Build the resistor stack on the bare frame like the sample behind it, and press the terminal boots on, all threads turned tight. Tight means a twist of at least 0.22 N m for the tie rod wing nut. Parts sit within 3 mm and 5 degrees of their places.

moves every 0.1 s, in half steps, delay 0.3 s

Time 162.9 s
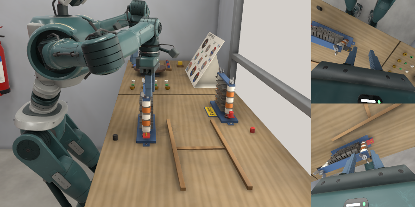C520 R501587494502600500485500401044e473540424 L478575561489599496475501597036e482531638

R609536507498488486500e534506532 L485512412494462511500
R609538514498486483500 L485508402494462511500
R608538521499486482500 L488506396493462509500
R607538526500484480500 L490508396491462508500
R607538528502484478500 L489508397489462507500e514490427
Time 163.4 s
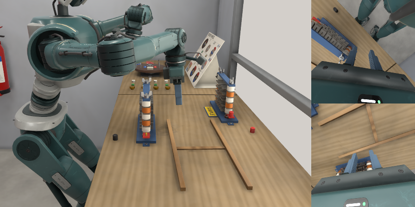C520 R528595495512599499494500400036e480542430 L473579544481597488444500583036e487530628

R606538530503484480500 L488510399489462507500e508486428
R605538532502484481500 L490514403491462505500e506492431
R606540530503484480500 L492524410489462504500e505502438
R606540530503484480500 L493534418489462504500e503504444
R606538530503484480500 L494548427489464504500e503508451
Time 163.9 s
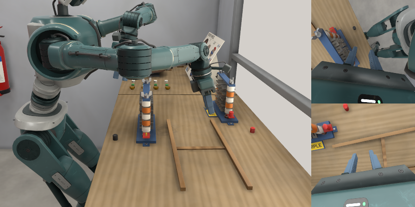C520 R556605501528596502508500400036e490547441 L469582517480595474419499559036e492528608

R605536532503484480500 L495560438488464503500e500508454
R602530529504486482500 L498574450486462502500
R594524526504488485500 L498584460487462500500
R576516519504492488500 L499594472489464501500
R554510515502494491500 L499594482489468501500
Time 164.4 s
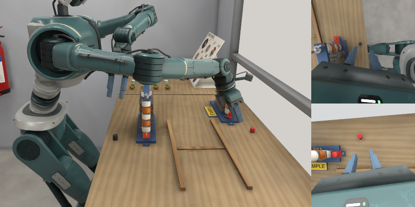C520 R584615508543590509523499403036e499555458 L467594498488591460404499528036e492529592

R529504508 L500576490492476501500
L500552497496484499500
R501500498501500498500 L501528498498490499500
L500510500498496499500
hold
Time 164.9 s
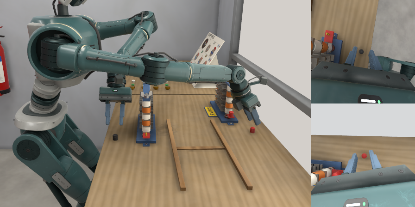C520 R598618512548587513528499404036e503561476 L467616492498587451400499501036e493535583

hold
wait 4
L503500500
hold
hold
hold
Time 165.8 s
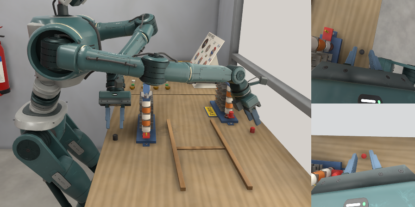C520 R598618512548586514528500404036e502561476 L467618492500587450400499498036e493538582

L501518498
L501536498e500520487
L501542498
L501536498
L500522500
hold
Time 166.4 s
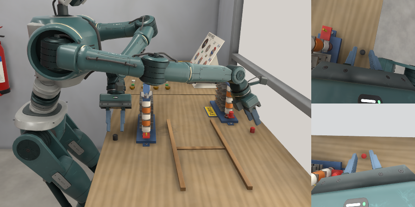C520 R598618512548586514528500404036e502561476 L467622492500587450400499498036e493540581

hold
L500500500500500500464
hold
hold
hold
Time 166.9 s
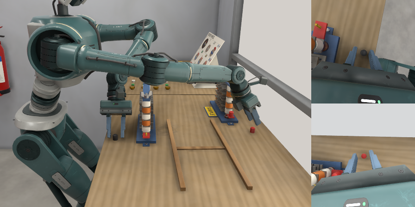C520 R598618512548586514528500404036e502561476 L468627492500587450400499498036e493544580

hold
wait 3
L500496500
L499484504
L499472512
L495470529
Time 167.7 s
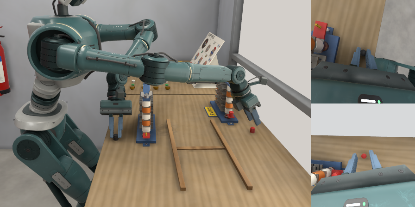C520 R598618512548586514528500404036e502561476 L468627492500587450400499498017e493544580

L493476551
L488486577e505480562
L486490596e502480578
L486486601e498480590
L489478601e490474597
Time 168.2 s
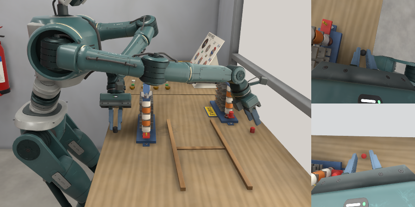C520 R598618512548586514528500404036e502561476 L467622496501587450400499498017e494539587

L497464597e478452600
L506448589
L518432578
L525422565
L535416556
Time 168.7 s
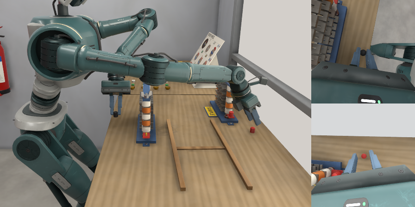C520 R598618512548586514528500404036e502561476 L464615524501586449400499498017e493532611

L546418551
L558430553
L569446554
L576468552
L575486547
